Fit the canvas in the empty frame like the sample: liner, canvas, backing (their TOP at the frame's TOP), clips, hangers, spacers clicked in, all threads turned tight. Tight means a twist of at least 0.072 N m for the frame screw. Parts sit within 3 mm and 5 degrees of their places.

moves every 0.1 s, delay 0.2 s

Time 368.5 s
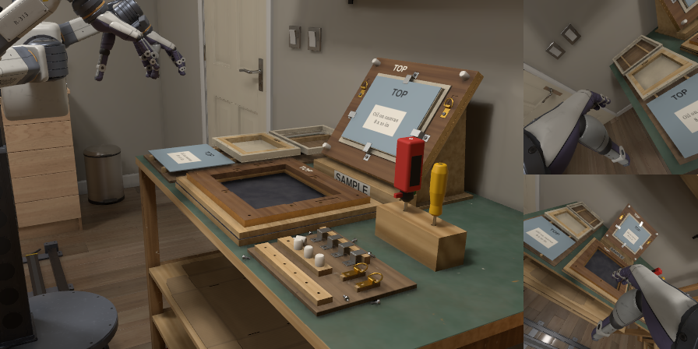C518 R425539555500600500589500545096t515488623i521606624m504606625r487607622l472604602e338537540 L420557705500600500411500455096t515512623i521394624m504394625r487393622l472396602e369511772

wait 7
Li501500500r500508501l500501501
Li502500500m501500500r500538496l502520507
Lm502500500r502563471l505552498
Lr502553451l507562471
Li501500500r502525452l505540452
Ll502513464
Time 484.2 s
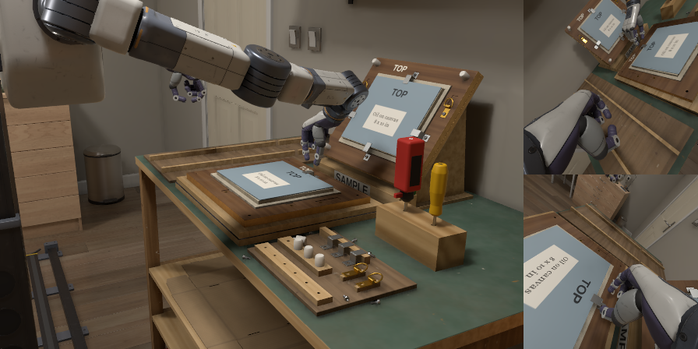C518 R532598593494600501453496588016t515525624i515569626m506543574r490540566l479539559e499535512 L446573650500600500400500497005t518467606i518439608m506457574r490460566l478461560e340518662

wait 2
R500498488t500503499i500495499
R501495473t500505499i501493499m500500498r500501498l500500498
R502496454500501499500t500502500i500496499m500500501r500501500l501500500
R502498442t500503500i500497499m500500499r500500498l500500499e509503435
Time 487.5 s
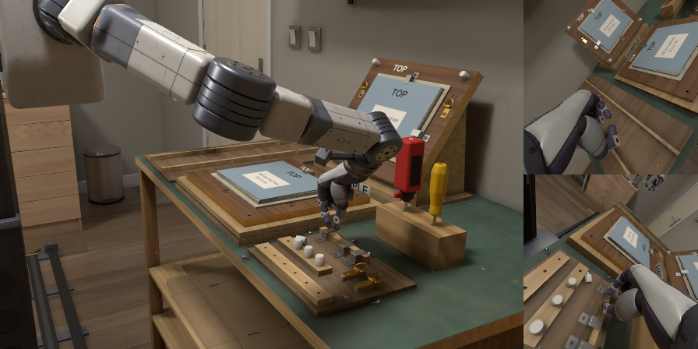C518 R535607507500600500454500589004t515533624i516562625m506543575r490541566l479539559e490533439 L446573650500600500400500497005t518467606i518439608m506457574r490460566l478461560e340518662

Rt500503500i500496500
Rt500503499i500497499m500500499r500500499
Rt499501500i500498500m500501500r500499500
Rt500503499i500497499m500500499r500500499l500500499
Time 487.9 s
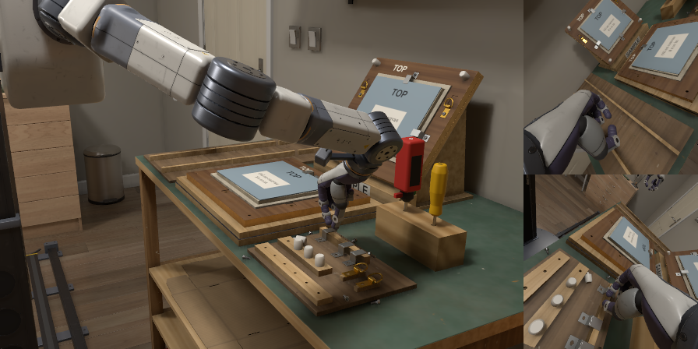C518 R535607507500600500454500589000t515537624i516558625m506543575r490541566l479539559e490533439 L446573650500600500400500497005t518467606i518439608m506457574r490460566l478461560e340518662

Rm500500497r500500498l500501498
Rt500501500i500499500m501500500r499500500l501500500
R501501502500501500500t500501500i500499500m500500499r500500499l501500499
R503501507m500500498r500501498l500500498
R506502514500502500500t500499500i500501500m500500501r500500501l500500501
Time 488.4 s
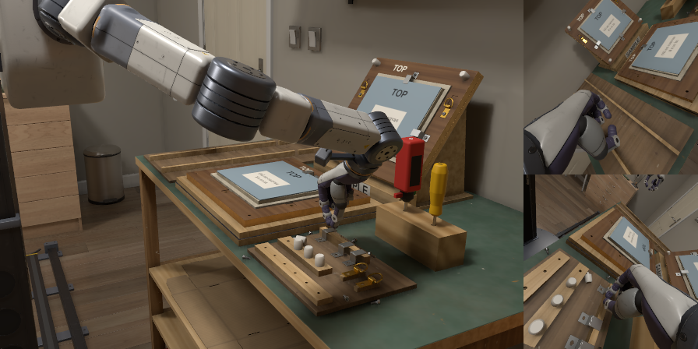C518 R535607507500600500454500589000t515539623i516554625m507543573r490540565l479539558e490533439 L446573650500600500400500497005t518467606i518439608m506457574r490460566l478461560e340518662

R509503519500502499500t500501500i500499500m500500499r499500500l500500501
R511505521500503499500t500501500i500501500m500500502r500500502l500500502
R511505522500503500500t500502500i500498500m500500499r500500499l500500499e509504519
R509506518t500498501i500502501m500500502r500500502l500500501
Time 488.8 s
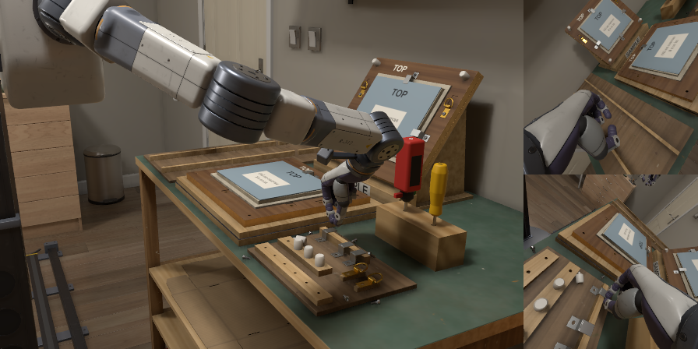C518 R538608513500600500457500590000t515540624i516554625m506544572r490540564l479539558e492535443 L446573650500600500400500497005t518467606i518439608m506457574r490460566l478461560e340518662

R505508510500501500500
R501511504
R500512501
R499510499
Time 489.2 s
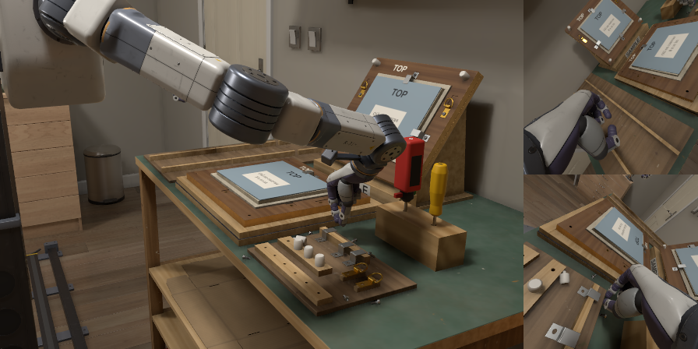C518 R541611519500600500459500591000t515539624i516556626m506543574r490540566l478539559e495537450 L446573650500600500400500497005t518467606i518439608m506457574r490460566l478461560e340518662

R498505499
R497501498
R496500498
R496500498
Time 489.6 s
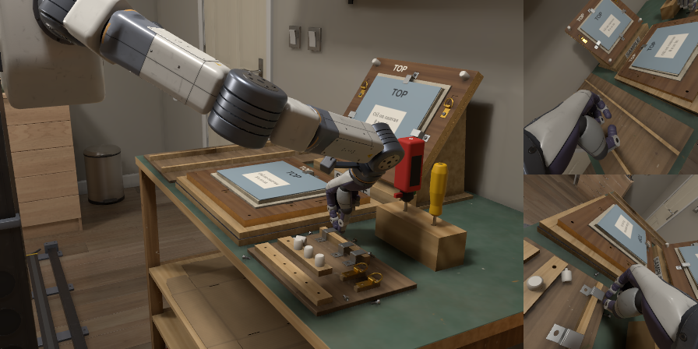C518 R541615519500600500459500591000t515538624i516556626m506543574r490540566l478539560e494539451 L446573650500600500400500497005t518467606i518439608m506457574r490460566l478461560e340518662

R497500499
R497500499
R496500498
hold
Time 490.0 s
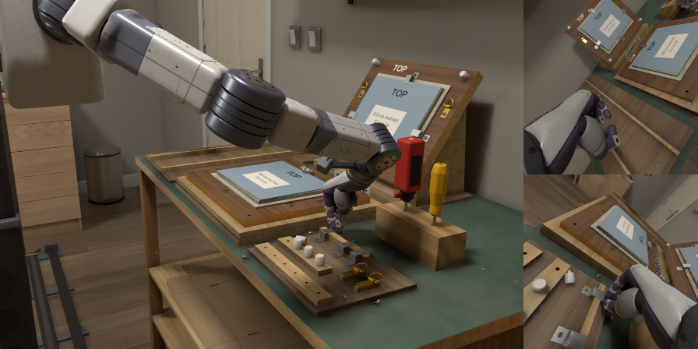C518 R539614518500600500459500591000t515538624i516556626m506543574r490540566l478539560e494539450 L446573650500600500400500497005t518467606i518439608m506457574r490460566l478461560e340518662

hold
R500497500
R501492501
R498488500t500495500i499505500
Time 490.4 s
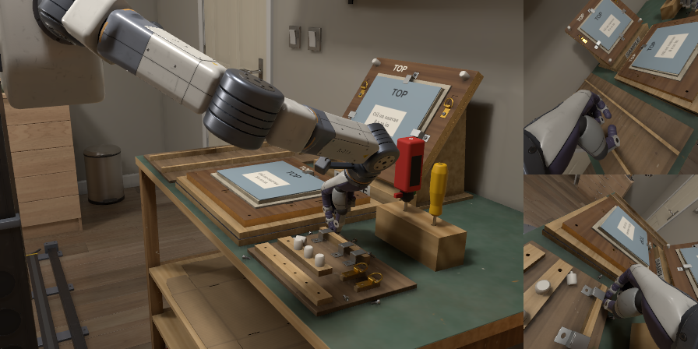C518 R538614518500600500459500591000t515538624i516556626m506543574r490540566l478539560e493539448 L446573650500600500400500497005t518467606i518439608m506457574r490460566l478461560e340518662

R491487497
R487489494t500492500i499508500
R485491493t500494500
R487494494t500494500i499506500
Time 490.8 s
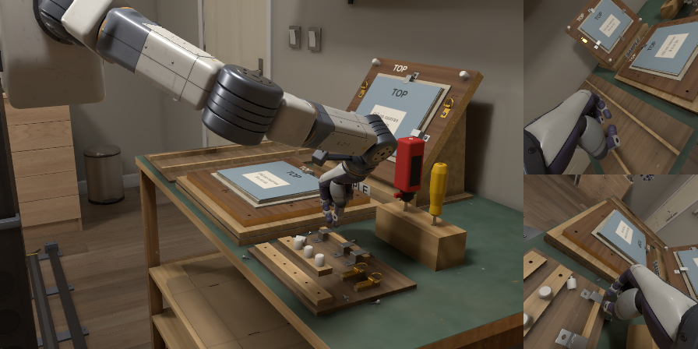C518 R536610517500600500459500591002t515534624i516560626m506544574r490540566l478539560e493537446 L446573650500600500400500497005t518467606i518439608m506457574r490460566l478461560e340518662

R491497496
R495498498
Ri500501500
hold
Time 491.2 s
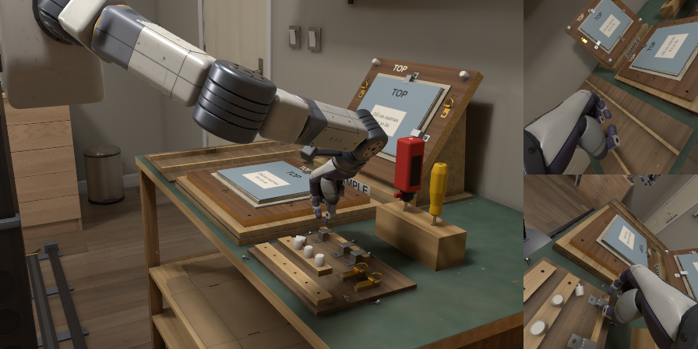C518 R532607515500600500459500591012t515528624i515566626m506544574r490540566l478539560e490534440 L446573650500600500400500497005t518467606i518439608m506457574r490460566l478461560e340518662

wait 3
R500505500
R500510500
R499515500500499500500e501503504
R499516499
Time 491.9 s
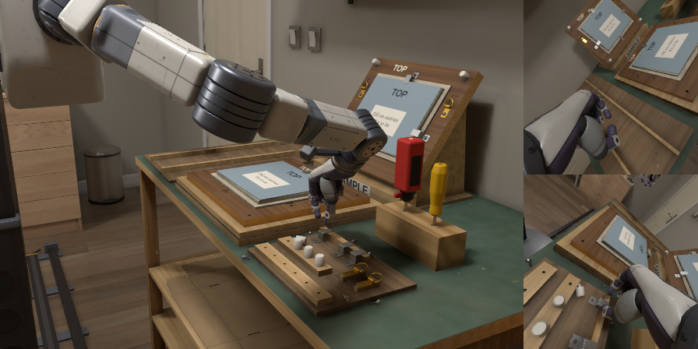C518 R531608515500600500459500591012t515527624i515567626m506544574r490540566l478539560e490534440 L446573650500600500400500497005t518467606i518439608m506457574r490460566l478461560e340518662

R500514499
R500510500
R500505500
R500502500
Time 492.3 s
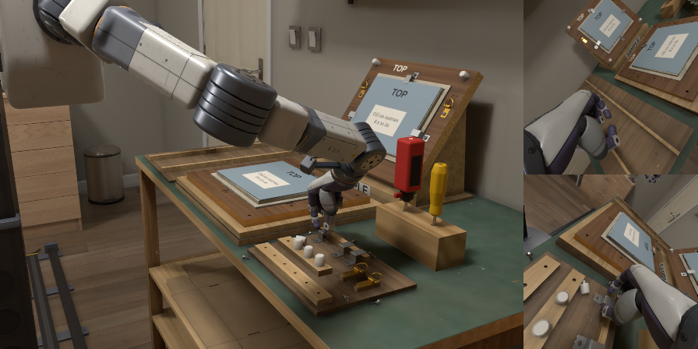C518 R531614514500600500459500591012t515527624i515567626m506544574r490540566l478539560e490536442 L446573650500600500400500497005t518467606i518439608m506457574r490460566l478461560e340518662

hold
R500500500500499500500t500506500i500495500
hold
Ri500494500
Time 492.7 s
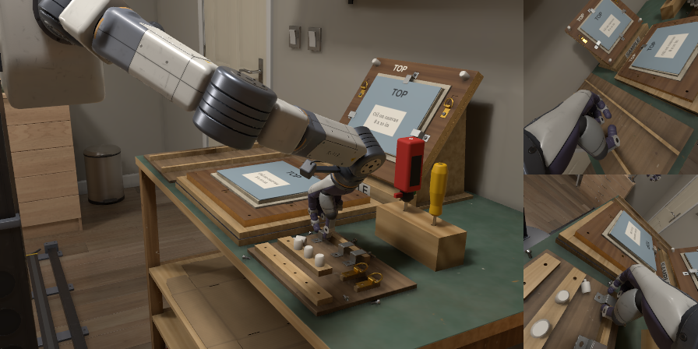C518 R531615514500600500459500591012t515527624i515566626m506544574r490540566l478539560e490537442 L446573650500600500400500497005t518467606i518439608m506457574r490460566l478461560e340518662

Rt500505500i501494500
Rt500503499i500496499r500500499
Rt501505498i501496498m500500497r500500497l501500498
hold
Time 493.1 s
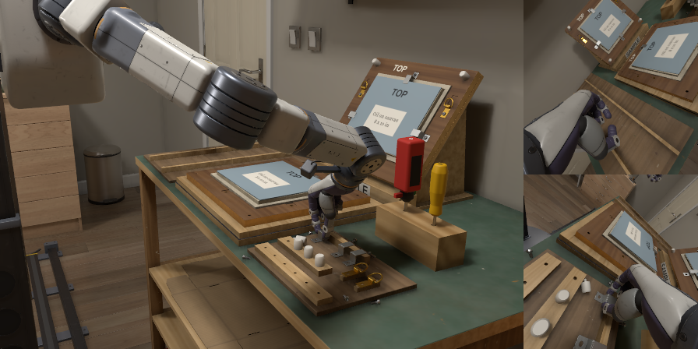C518 R531615514500600500458500591005t515532625i515561626m506544574r490540566l478539560e490537442 L446573650500600500400500497005t518467606i518439608m506457574r490460566l478461560e340518662

Rm500500497r500500497l501500497
Rt500504499m500500497r500500497
hold
Rm500500498r500501498l500501499
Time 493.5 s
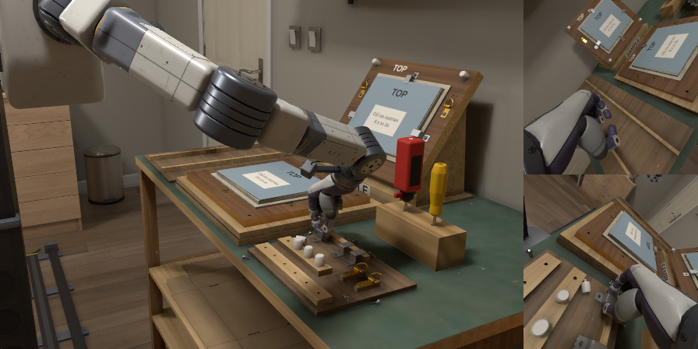C518 R531615514500600500458500591004t515533624i516561625m507544571r490540563l479539557e490537442 L446573650500600500400500497005t518467606i518439608m506457574r490460566l478461560e340518662

hold
hold
R499490501
R499478503
R498466504
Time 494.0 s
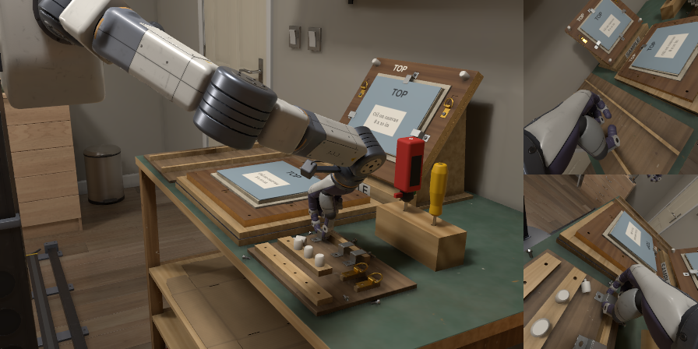C518 R531615514500600500458500591004t515533624i516561625m507544569r490541561l479540555e490537442 L446573650500600500400500497005t518467606i518439608m506457574r490460566l478461560e340518662

R496460507500501500500
R492464516499506500500
R487474528498513499500
R480487542497521499500e504495503
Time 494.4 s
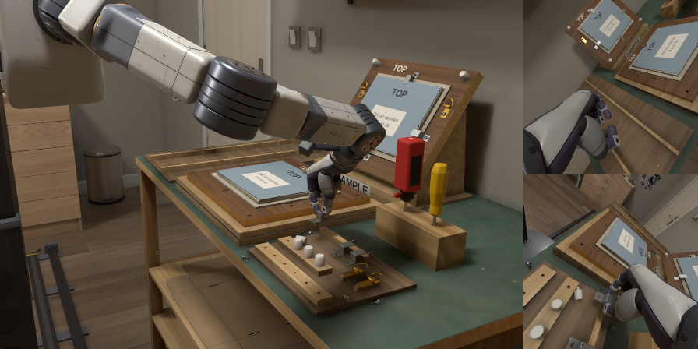C518 R530603516500600500458500591004t515533624i516561625m507544569r490541561l479540555e490532439 L446573650500600500400500497005t518467606i518439608m506457574r490460566l478461560e340518662

R475495553497526499500e508500512
R472500558497528500500e511506521
R472500557497529500500e510517528
R473500557496529499500e509527537
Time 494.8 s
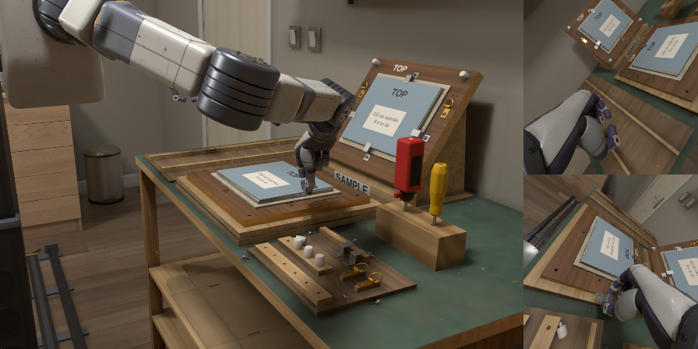C518 R522596532501600496484505599004t515533624i516561625m507544569r490541561l479540555e492530440 L446573650500600500400500497005t518467606i518439608m506457574r490460566l478461560e340518662

R473500558496529499500
R474500558497529500500
R474500558497529500500
R473500558496529500500
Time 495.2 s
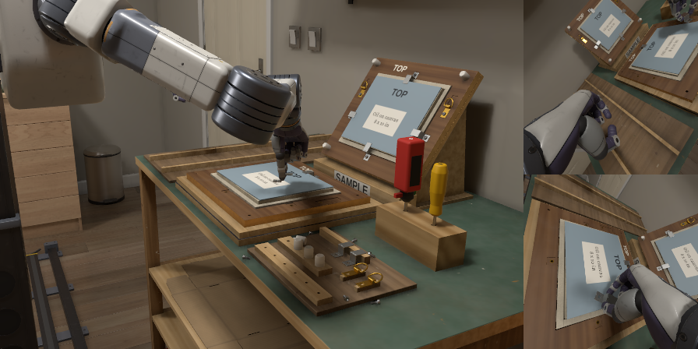C518 R510596556499599490524510596004t515533624i516561625m507544569r490541561l479540555e496539456 L446573650500600500400500497005t518467606i518439608m506457574r490460566l478461560e340519662

R473500558496529501500
R473500558497528501500t502504499e489515577
R473501557497527501500e486505577
R475505552497524501500e483501569
